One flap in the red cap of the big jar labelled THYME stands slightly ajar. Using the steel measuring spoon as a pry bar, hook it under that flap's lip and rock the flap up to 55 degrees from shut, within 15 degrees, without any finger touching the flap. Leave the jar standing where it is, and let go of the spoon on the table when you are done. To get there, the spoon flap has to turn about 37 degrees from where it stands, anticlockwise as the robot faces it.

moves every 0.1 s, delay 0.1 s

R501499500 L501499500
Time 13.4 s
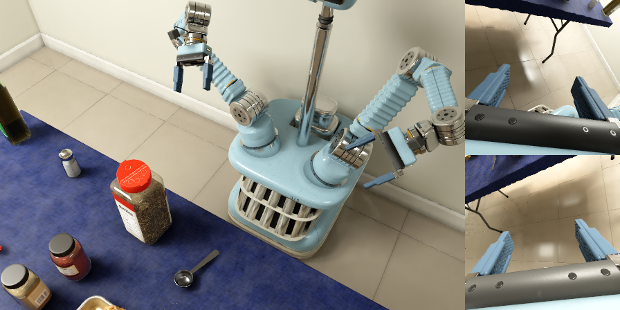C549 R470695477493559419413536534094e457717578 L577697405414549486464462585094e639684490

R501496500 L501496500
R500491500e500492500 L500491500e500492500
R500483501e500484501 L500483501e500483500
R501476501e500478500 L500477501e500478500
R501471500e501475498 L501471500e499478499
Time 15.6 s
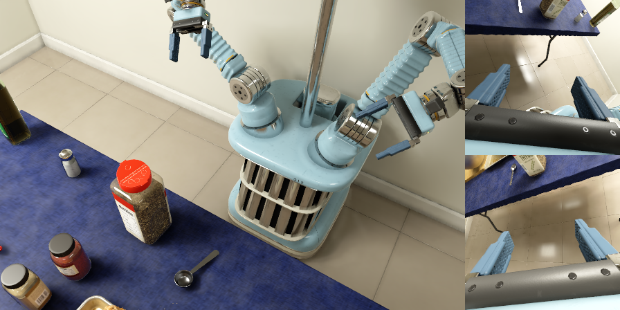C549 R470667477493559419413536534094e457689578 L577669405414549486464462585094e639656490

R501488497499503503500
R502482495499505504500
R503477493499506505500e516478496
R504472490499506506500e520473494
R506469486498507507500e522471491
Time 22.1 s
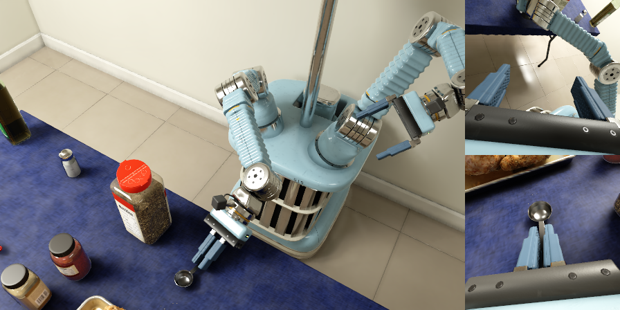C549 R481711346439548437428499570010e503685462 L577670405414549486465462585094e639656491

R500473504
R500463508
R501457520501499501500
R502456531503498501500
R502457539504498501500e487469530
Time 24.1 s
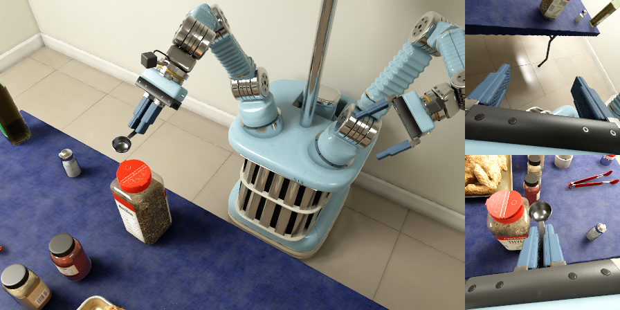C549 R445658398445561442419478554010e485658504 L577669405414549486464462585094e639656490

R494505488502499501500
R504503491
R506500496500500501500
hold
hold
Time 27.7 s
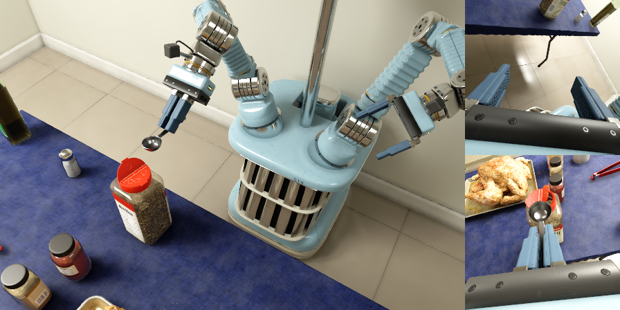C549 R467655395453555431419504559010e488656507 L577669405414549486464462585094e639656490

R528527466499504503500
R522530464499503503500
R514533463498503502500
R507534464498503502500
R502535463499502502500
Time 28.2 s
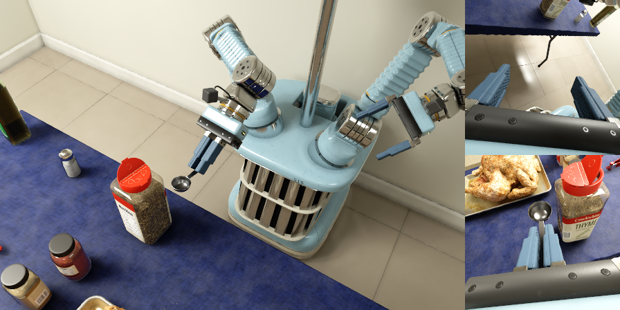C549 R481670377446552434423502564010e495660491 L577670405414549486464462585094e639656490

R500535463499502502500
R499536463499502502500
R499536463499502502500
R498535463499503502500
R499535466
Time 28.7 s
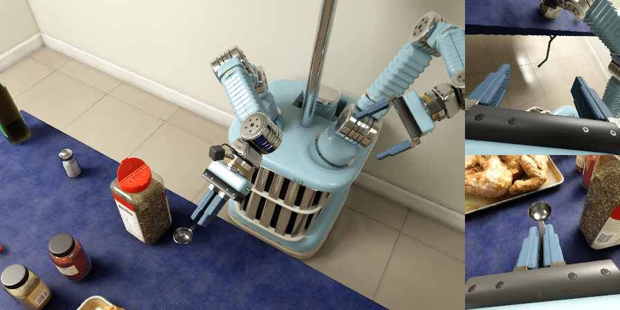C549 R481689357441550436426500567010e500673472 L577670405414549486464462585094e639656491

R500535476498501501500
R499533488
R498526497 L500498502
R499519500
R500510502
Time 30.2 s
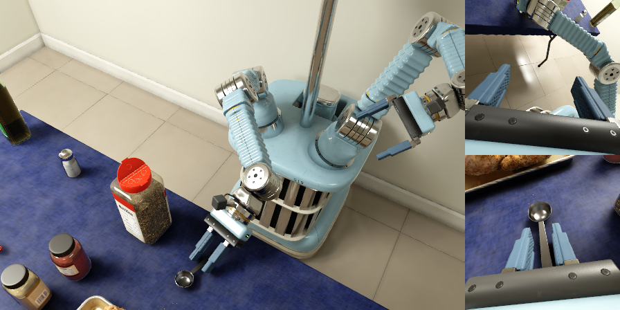C549 R481711346439548437428500570030e503685462 L577670405414549486465462585094e639656491

R504489505500500500540
R508481509500500499535
R513474514502500498500
R520469521504500497500
R525469527505500495500
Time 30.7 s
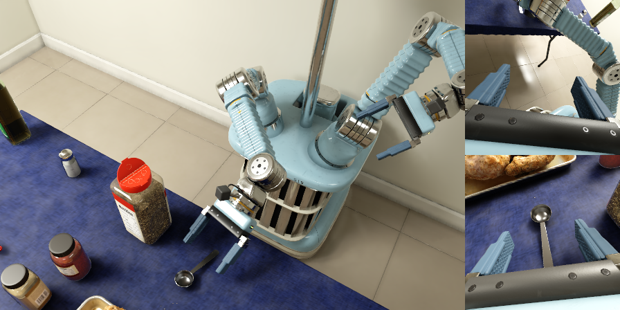C549 R484704349439549438428500570094e504682464 L577670405414549486465462585094e639656491

R525472527505500494500
R521476523505500495500
R514483516504500496500
R509489510
R504494505501500499500
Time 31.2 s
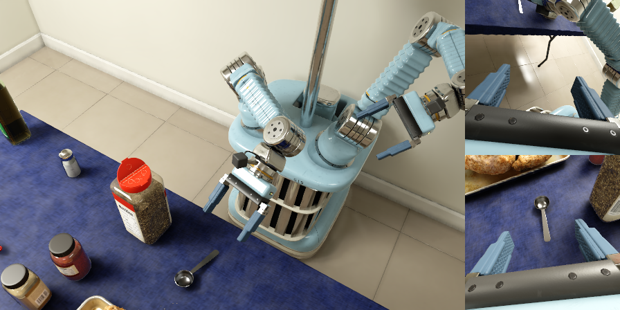C549 R496692361444559442428500569094e507674470 L577670405414549486465462585094e639656491

hold
hold
hold
hold
hold
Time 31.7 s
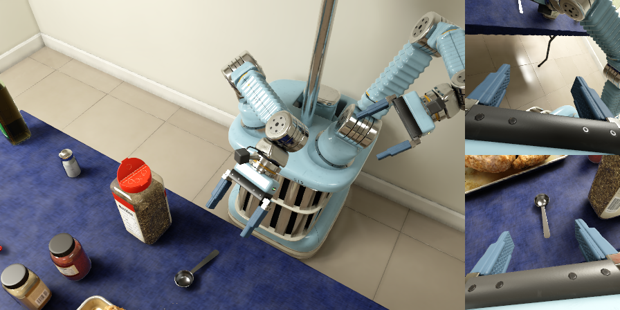C549 R497691362445560442428500569094e508674470 L577670405414549486465462585094e639656491

hold
hold
hold
hold
hold
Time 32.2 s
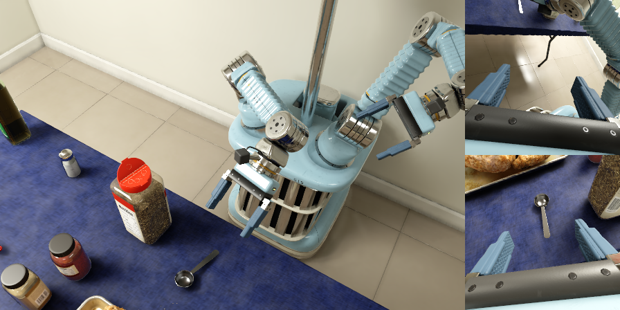C549 R497691362445560442428500569094e508674470 L577670405414549486465462585094e639656491

hold
hold
hold
hold
hold
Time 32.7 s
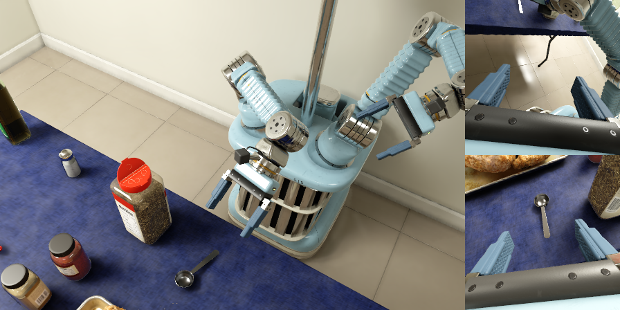C549 R497691362445560442428500569094e508674470 L577670405414549486465462585094e639656491

hold
hold
hold
hold
hold
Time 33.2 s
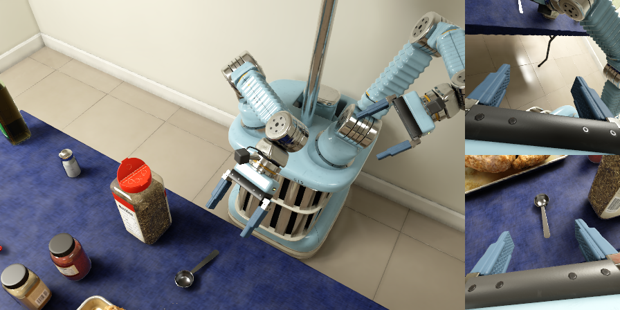C549 R497691362445560442428500569094e508674470 L577670405414549486465462585094e639656491

hold
hold
hold
hold
hold
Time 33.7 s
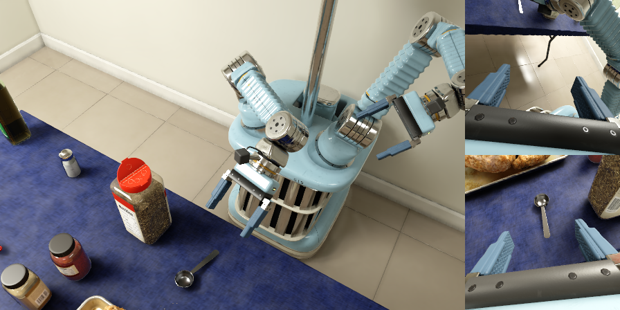C549 R497691362445560442428500569094e508674470 L577670405414549486465462585094e639656491

hold
hold
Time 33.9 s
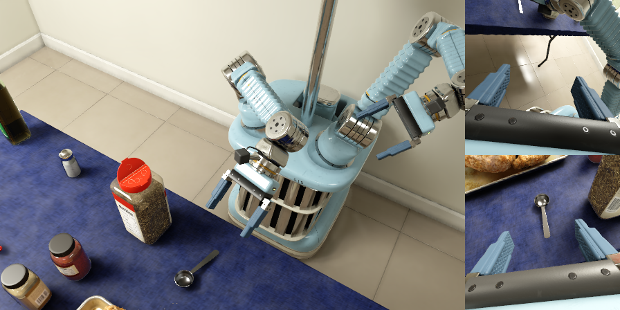C549 R497691362445560442428500569094e508674470 L577670405414549486465462585094e639656491

hold
hold
hold
hold
hold
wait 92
done
